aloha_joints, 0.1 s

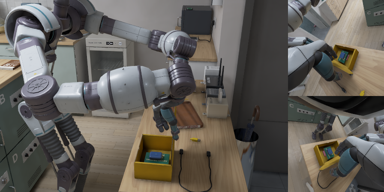R joints 84 51 -57 77 104 -104 -112, 719 -370 244, 21 3 -98, -71 70 -13, 64, tips 21 16 153, 30 100 155, 6 101 155. L joints 89 18 -70 88 90 -77 -55, 681 -138 243, 21 3 -98, 43 89 12, 64, tips 21 -16 153, 30 -100 155, 6 -100 154. Torso joints 517. Base. Camera 931 -1297 820, -29 86 -42, 95 31 0
[1.561, 0.315, -1.229, 1.534, 1.572, -1.337, -0.962, 0.54, 0.021, -0.016, 0.153, 0.030, -0.100, 0.155, 0.006, -0.100, 0.154, 1.460, 0.888, -0.989, 1.351, 1.808, -1.808, -1.956, 0.54, 0.021, 0.016, 0.153, 0.030, 0.100, 0.155, 0.006, 0.101, 0.155, 0.517, 0.000, 0.000, 0.000]

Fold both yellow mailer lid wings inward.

[1.554, 0.312, -1.232, 1.524, 1.568, -1.332, -0.972, 0.53, 0.022, -0.017, 0.153, 0.030, -0.099, 0.155, 0.006, -0.099, 0.154, 1.456, 0.878, -0.992, 1.336, 1.800, -1.803, -1.966, 0.53, 0.021, 0.016, 0.153, 0.030, 0.099, 0.154, 0.006, 0.100, 0.155, 0.517, 0.000, 0.000, 0.000]
